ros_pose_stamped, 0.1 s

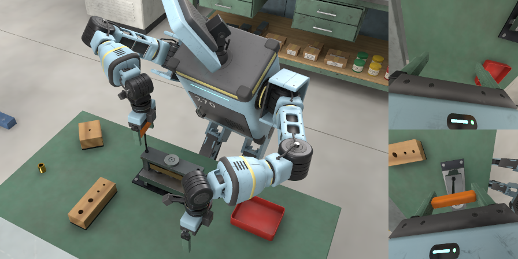R 427 -100 239, -1 -1 -100, -98 -22 1, 83. L 619 257 182, 0 -1 -100, -99 -14 0, 110. Base. Camera 1154 623 1212, -60 -42 -69, -57 82 0
right_pose: {position: {x: 0.4273, y: -0.0999, z: 0.2390}, orientation: {x: 0.780, y: -0.626, z: 0.000, w: 0.006}}
right_gripper: {position: 0.0831}
left_pose: {position: {x: 0.6187, y: 0.2567, z: 0.1820}, orientation: {x: 0.755, y: -0.655, z: 0.001, w: 0.002}}
left_gripper: {position: 0.1100}
base: {forward: 0.0000, left: 0.0000, turn_left: 0.000}

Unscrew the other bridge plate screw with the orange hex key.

right_pose: {position: {x: 0.4265, y: -0.1005, z: 0.2340}, orientation: {x: 0.775, y: -0.632, z: -0.001, w: 0.006}}
right_gripper: {position: 0.0734}
left_pose: {position: {x: 0.6188, y: 0.2567, z: 0.1814}, orientation: {x: 0.755, y: -0.655, z: 0.001, w: 0.002}}
